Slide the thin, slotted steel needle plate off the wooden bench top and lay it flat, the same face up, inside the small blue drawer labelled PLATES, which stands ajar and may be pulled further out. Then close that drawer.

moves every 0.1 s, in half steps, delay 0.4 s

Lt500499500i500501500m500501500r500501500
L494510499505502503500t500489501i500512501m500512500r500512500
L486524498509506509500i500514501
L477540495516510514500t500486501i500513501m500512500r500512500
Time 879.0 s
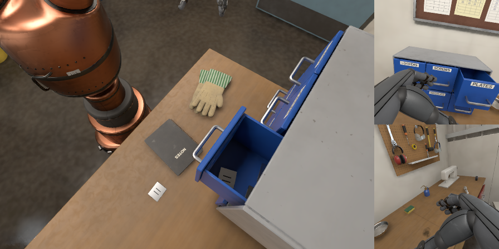C566 R375576270577556469461502408080t513490603i518589604m503590605r489590602e324492348 L512576361484554418402503520081t513510603i518411604m503411605r489410602e461486408

L471554494523512519500t500488500i500511500m500512500r500512500
L467562495527514520500t500488500i500511500m500512500r500512500
L465562497527514520500t500488500i500510500m500512500r500512500
L466560503529514518500t500495500i500501500m500501500r500506500
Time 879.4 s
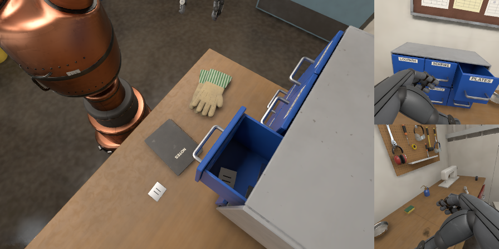C566 R375576270577556469461502408080t513490603i518589604m503590605r489590602e324492348 L510580361480557421403497523066t513501604i518423605m503421605r489420602e462487408

L467558507531514516500t501482497i500509499m500505499r500505500
L467558511532514514500t500497500i500504500m500504500r500504500
L467556513534514511500t500498500r500503500
L470554516533514507500t500494499i500505499m500503500
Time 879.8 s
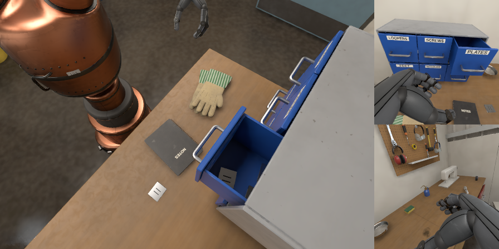C566 R375576270577556469461502408080t513490603i518589604m503590605r489590602e324492348 L502594360463567436407478530040t513487605i518435606m503434605r490434602e465489406

L475550520533514505500t500502500i500499500
L479548521535514501500i500499500
L483546521534514497500
L488540518532514496500
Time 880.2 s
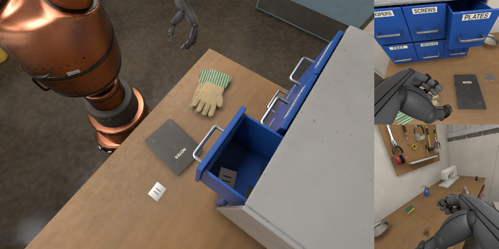C566 R375576270577556469461502408080t513490603i518589604m503590605r489590602e324492348 L495606363451576458413462532030t513481604i518439606m503438605r490438602e469492404

L490532518527514494500e518514495
L494528517525512492500e521518521
L502526516525512488500e526524529
L512526510524514482500
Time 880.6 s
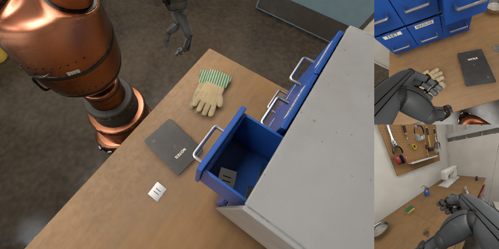C566 R375576270577556469461502408080t513490603i518589604m503590605r489590602e324492348 L491617368447583483417454530030t513482604i518439605m503439605r490438602e473495400

L517524504523514477500
L520522497522514473500
L525518488518514471500
L527514480514516470500
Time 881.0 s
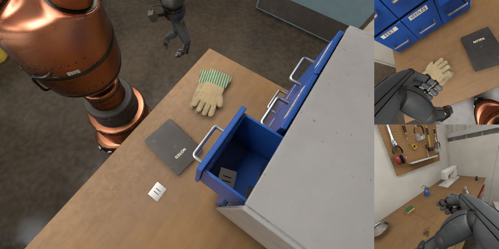C566 R375576270577556469461502408080t513490603i518589604m503590605r489590602e324492348 L491623372453588504416454529031t513482604i518439605m503439605r490438602e478499403

L530510471510516468500
L531508463507516467500
L530504455501514465500
L529500445497514466500e523538477
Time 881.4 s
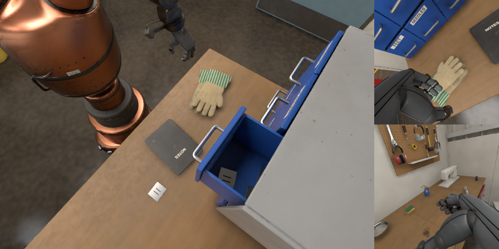C566 R375576270577556469461502408080t513490603i518589604m503590605r489590602e324492348 L496628371473594521411467532031t513482604i518439605m503439605r490438602e483504401

L526498440493514467500
L523496436489514467500
L518494431485514468500
L516492427484512470500
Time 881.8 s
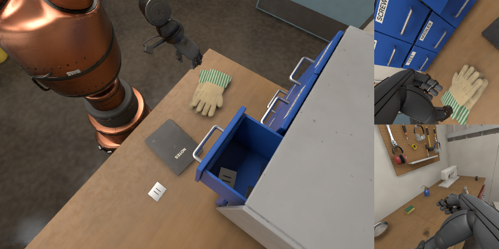C566 R375576270577556469461502408080t513490603i518589604m503590605r489590602e324492348 L504629363499597526410488541031t513482604i518439605m503439605r490438602e488511395

L511488424482512470500e514542468
L507486424478514473500
L504486425476514475500
L497484424474512475500
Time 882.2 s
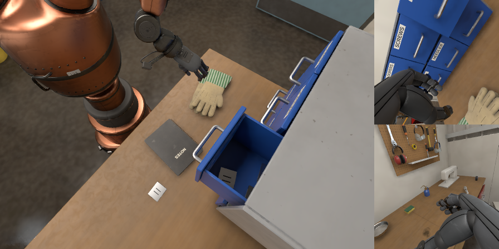C566 R375576270577556469461502408080t513490603i518589604m503590605r489590602e324492348 L509628348525595517415514550031t513482604i518439605m503439605r490438602e492519389

L493484424473512478500
L491482424471512480500e504542471
L488480429471512482500e502542473
L485478434469512482500
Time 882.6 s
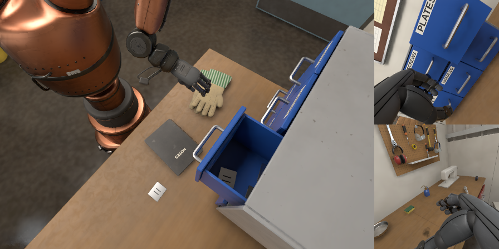C566 R375576270577556469461502408080t513490603i518589604m503590605r489590602e324492348 L512625330544590498425538553031t513482604i518439605m503439605r490438602e494527382

L481478434469514484500
L479480438472512486500
L483484450476510487500
L487488463480508491500
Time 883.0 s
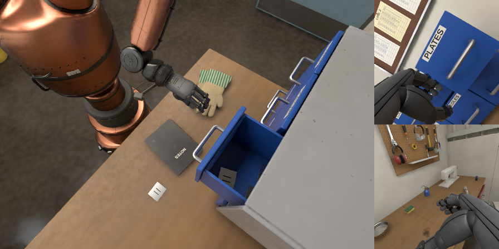C566 R375576270577556469461502408080t513490603i518589604m503590605r489590602e324492348 L510621314556579476436560549031t513482604i518439605m503439605r490438602e495536375

L493492481489504495500
hold
hold
hold
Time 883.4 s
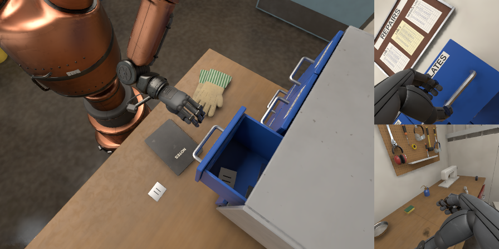C566 R375576270577556469461502408080t513490603i518589604m503590605r489590602e324492348 L506617301561567457447575541031t513482604i518439605m503439605r490438602e493543368

L511508490
L522516481
L525518478
L525518478498500500500
L525520478
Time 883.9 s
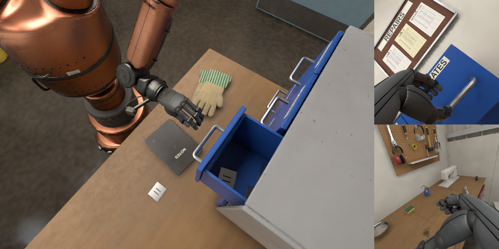C566 R375576270577556469461502408080t513490603i518589604m503590605r489590602e324492348 L506616299561565454449576539031t513482604i518439605m503439605r490438602e493544367

L525518478
L523516479
L520514483e502520500
L511510490
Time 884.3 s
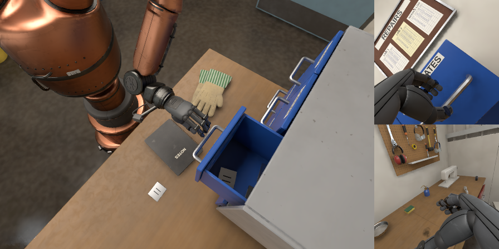C566 R375576270577556469461502408080t513490603i518589604m503590605r489590602e324492348 L511620295561564454448576539031t513482604i518439605m503439605r490438602e493548366

hold
L500498500
Lt500496500i500505500m500505500r500505500
hold
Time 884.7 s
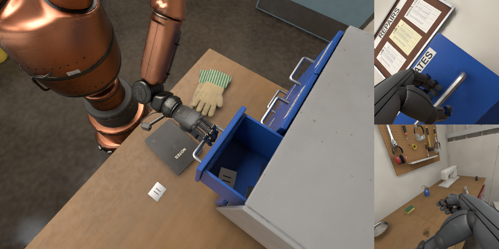C566 R375576270577556469461502408080t513490603i518589604m503590605r489590602e324492348 L516623290561564454449577538031t513482604i518439605m503439605r490438602e492552364

Li500505500r500505500
Lt500497500i500506500m500505500r500505500
Lt500497500i500505500m500505500r500505500
Lt500497500i500506500r500505500
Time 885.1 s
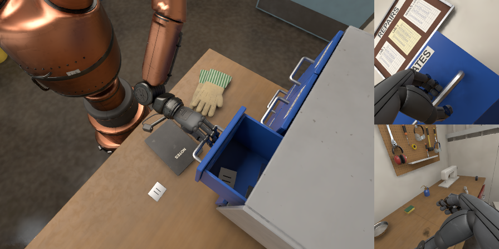C566 R375576270577556469461502408080t513490603i518589604m503590605r489590602e324492348 L516624290561564454449577539027t513481604i518441605m503441605r490440602e493553364

Lt500497500i500506500m500505500r500506500
Lt500497500i500506500m500505500r500505500
Lt500497500i500506499m500505500r500506500
Lt500496500i500506499m500505500r500506500
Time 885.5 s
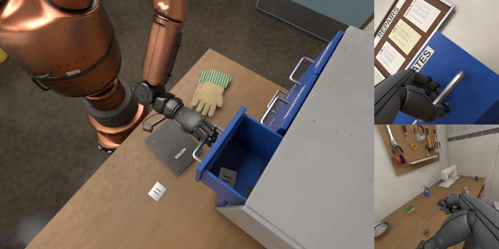C566 R375576270577556469461502408080t513490603i518589604m503590605r489590602e324492348 L516624290561564454449577538017t513477604i518448606m504447605r490447602e493553364

Lt500496500i500505500m500505500r500506500
Lt499496500m500505500
Lt500495498i500502499m500501499r500504500
Lt502482493i499510495m500503497
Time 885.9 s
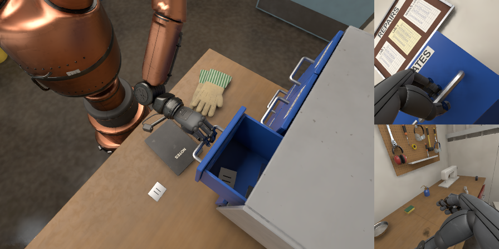C566 R375576270577556469461502408080t513490603i518589604m503590605r489590602e324492348 L516624290561564454449577538008t513474604i518455605m504452605r489453602e493553364

Lt504471486i498516491m500506496r501505497
Lt504470484i498516491m500507496r501507497
R498498502 Lt504471485i498516491r501506497
Li498516491m501504498
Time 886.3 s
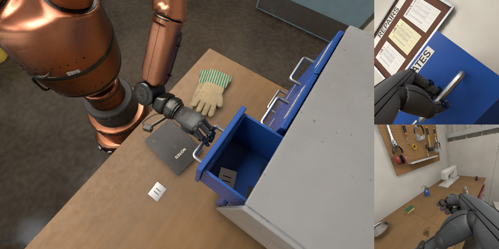C566 R375576270577556469461502408080t513490603i518589604m503590605r489590602e324492348 L516624290561564454449577539002t513471604i518458605m504457605r489458603e493553364

Li498517491r502505497
Lt504472485
hold
L496492503
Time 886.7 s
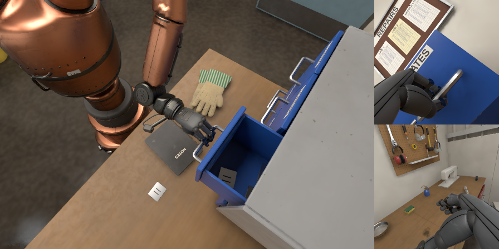C566 R375576270577556469461502408080t513490603i518589604m503590605r489590602e324491348 L517625290561564454448576539000t513467603i518460604m503461602r489460602e493553364

L487492510r500503498
L476492518
L460492530
L445492542m500505497r501506497
L438492547
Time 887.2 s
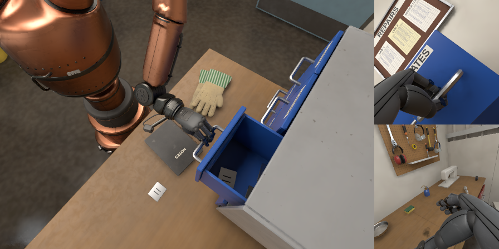C566 R375576270577556469461502408080t513490603i518589604m503590605r489590602e324491348 L517625290561564454449577539000t513468603i517460604m504461602r491460602e493553364

L440492547
L444492544
L449492540
L458492534
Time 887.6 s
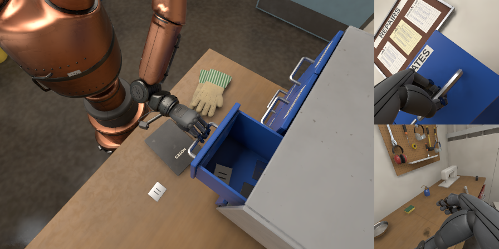C566 R376576269577556469461502408080t513490603i518589604m503590605r489590602e324491348 L512625293561564454449577538000t513467603i517458605m504460603r490458602e493553365

L467492527
L476492519
hold
hold
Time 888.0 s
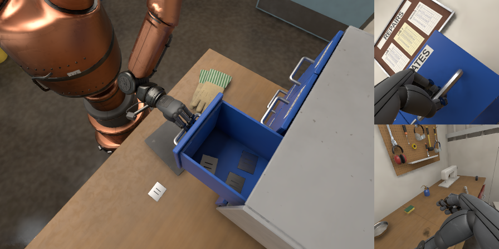C566 R376576269577556469461502408080t513490603i518589604m503590605r489590602e324491348 L502625300561564453449577538000t513467603i517458605m504460603r490459602e493553365

hold
L497496505500500500500
hold
hold
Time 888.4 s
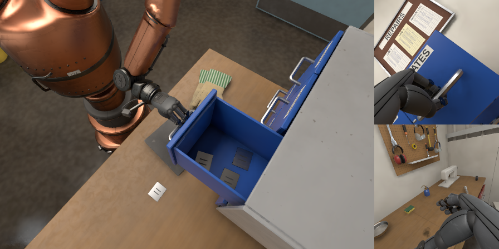C566 R376576269577556469461502408080t513490603i518589604m503590605r489590602e324491348 L499625303561564453449577538000t513467603i517458605m504460603r490459602e493553364

hold
L498498502500500500500
hold
L498498502
hold
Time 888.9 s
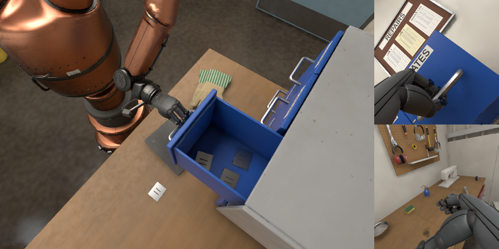C566 R375576270577556469461502408080t513490603i518589604m503590605r489590602e324491348 L500625302561564453449577538000t513467603i517459605m504461602r490459602e493554364

hold
Lt502486494i499509496m500502499r500502499
Lt500501500i500499500m500501500r500501500
Lt500503500i500497500m500498500r500498500
Lt500504500i501495500m500496500r500495500
Lt500510500i501485501m500484502r500483501
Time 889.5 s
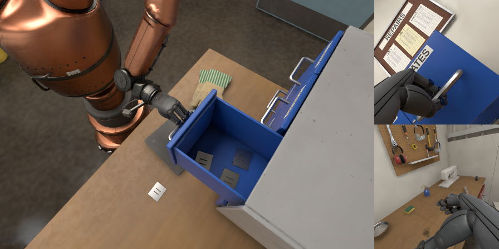C566 R375576270577556469461502408080t513490603i518589604m503590605r489590602e324491348 L500625302561564453449577538000t513467603i517459605m504461602r490460602e493554364

Lt500511501i500487501m500484502r500487500
Lt500506501m500487502r500491499
Lr500496499
hold
hold
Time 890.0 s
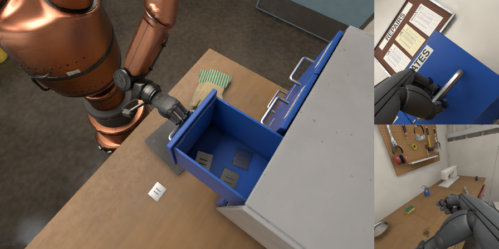C566 R375576270577556469461502408080t513490603i518589604m503590605r489590602e324491348 L500625302561564453449577538005t513472603i518453605m504456603r490454602e493554364

L483492510502500500500t500511501i500489500m500489501r500488501
L455480527504502501500t500523501i500477500m500478501r500476500
L435494515507506505500t500531499i500472500m500470501r500474501
L435530481512510510500m500477499r500480500
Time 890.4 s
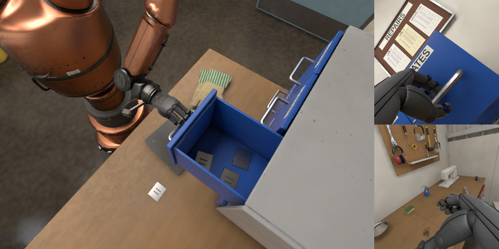C566 R375576270577556469461502408080t513490603i518589604m503590605r489590602e324491348 L500625302561564453449577538022t513478604i517444605m504443605r490444602e493554364

L441560454514512516500i500488498m500486499
L449574443517514518500r500493499e477544469
L452584444519516520500i501499500m500499500r500496499e478544471
L448598445523518523500i502508504m503505501e476546471
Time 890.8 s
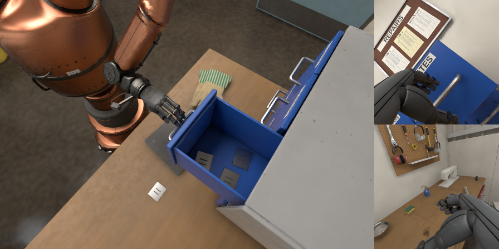C566 R375576270577556469461502408080t513490603i518589604m503590605r489590602e324491348 L490624305558567454448574543071t513502605i517418606m503419607r490420603e492552363

L439608438528524526500m512514505r504515507e474544471
R498508484 L500506488502500500500m518519509r510522512
L496506486m518526510r510525512
Lm517524508r507524510
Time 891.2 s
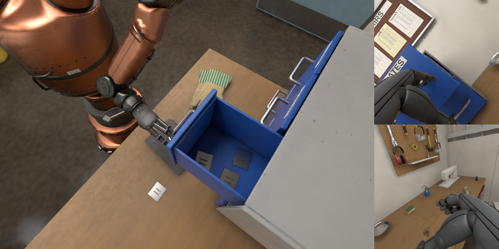C566 R376575271577556469461501408080t513490603i518589604m503590605r489590602e324492348 L482636296549576457444565552081t513510603i518410604m489395598r482393593e488560357

Lm517524507r508523508
R501500496 Lm517525506r507525508
L486520488m516525505r507524507
L484522486m515525504r505525507
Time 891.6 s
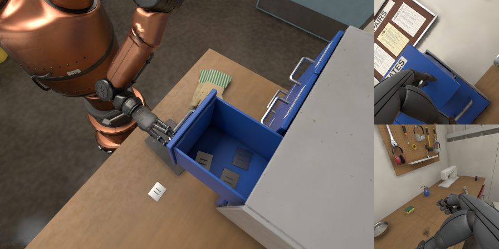C566 R375576270577556468461502408080t513490603i518589604m503590605r489590602e324492348 L483635295552574457444568547081t513510603i518411604m492402601r484399597e487561355

L484522488m515524503r505525506
L484522488m515524503r504525505
L482522488i499499500m515523502r503525505
L482522488
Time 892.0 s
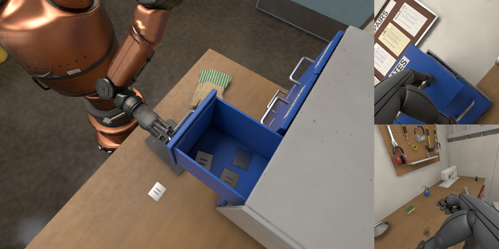C566 R375575271577556469461501408080t513490603i518589604m503590605r489590602e324492348 L484634296552573457444568547081t513510603i518411604m497407604r489405600e487560356

L482522488i498498499m515522501r501523504
L482522490m515521501r501523504
L482520490i498497499m515519501
L483520492i497496499
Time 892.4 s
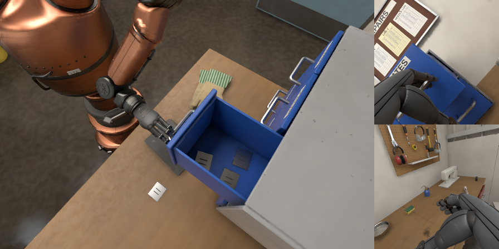C566 R376575271577556469461501408080t513490603i518589604m503590605r489590602e324492348 L484633296552573457444568547081t513510603i519412605m499411606r491409602e487559356

Lt503499501i499496498m504498499r497499500
Lt526482502i500491496m504496500r496497499
Lt547457492i501478488m503479495r496490496
L488514490t547433476i504470480m506476492r497489495
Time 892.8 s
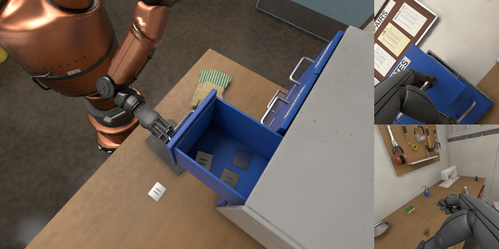C566 R375575271577556469461501408080t513490603i518589604m503590605r489590602e324492348 L485633296552574457444567548081t513510603i519413605m500413606r491411602e488558356

Lt520423461i504473479m508474488r498481488
Lt491438465m509480489r498482486
Li501494493m510485490r500487488
Lm509492493r501495494
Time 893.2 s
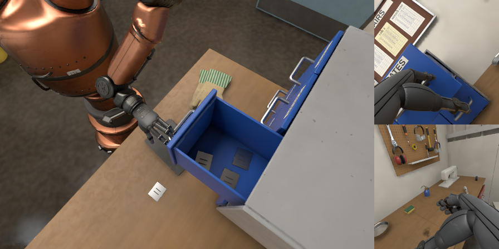C566 R375575271577556469461502408080t513490603i518589604m503590605r489590602e324492348 L483635296550575457443566550074t548487603i519401600m494399603r485399597e487559356

Lt491495498m505493493r501498498
L495496507m504495495
L471494510t498499499m502497496
R500500500 L442492506500502500500t500499499m500500499r501500499
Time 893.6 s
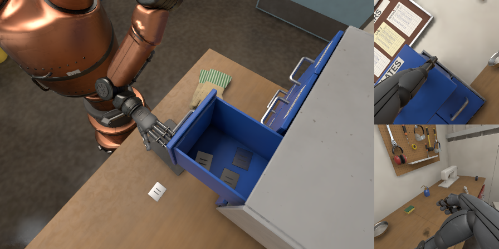C566 R375576270577556469461502408080t513490603i518589604m503590605r489590602e324492348 L482636294548576457443565551025t552416564i522382585m501376591r483379583e487559356

L418492506502502500500m498501501r501500500e476520471
L419506495505504503500r501500500e471528470
L436536473509508509500m499501500r501500500e472530472
L457560454514512514500e475530477
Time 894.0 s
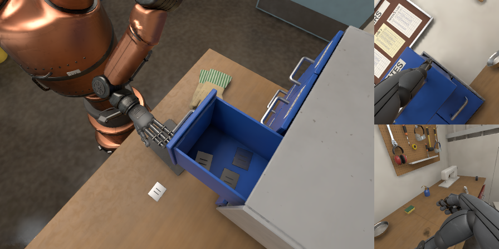C566 R376576270577556469461502408080t513490603i518589604m503590605r489590602e324492348 L478635296548577457444564552024t546413563i522382585m506370585r484378582e487559355

L474570445514514516500m500501500e480532485
L484578446517516518500m500497496r500500499
L493582450519516518500
L502584459519518520500r499500500
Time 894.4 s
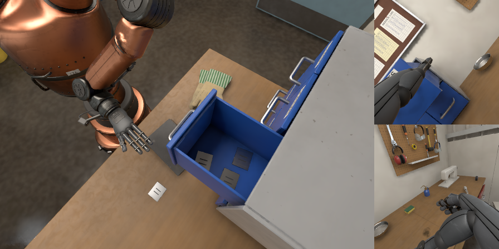C566 R375576270577556469461502408080t513490603i518589604m503590605r489590602e324491348 L462640292543581459444559558022t547413562i522382585m504374589r485380584e481564349

L512588468519518522500r499497496
L519586477519518522500i500497497e501530510
L526582486519518520500r500497496e504534514
L529572494517516518500e504530514
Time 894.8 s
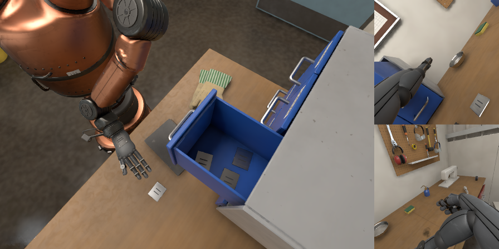C566 R375576270577556469461502408080t513490603i518589604m503590605r489590602e324492348 L459657281528590467444544571022t547413562i522382585m504374590r486382586e477571346

L522556499512512514500i500498497r500501500
L516534500507508509500i500498497r500498497
L506514501505504503500
Li500499498
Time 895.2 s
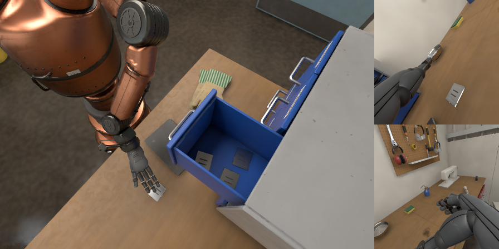C566 R375576270577556469461502408080t513490603i518589604m503590605r489590602e324492348 L464676277510597478450524583023t547413562i522380583m504374589r485381585e476577348

hold
hold
L500524498
L497550496498498500500
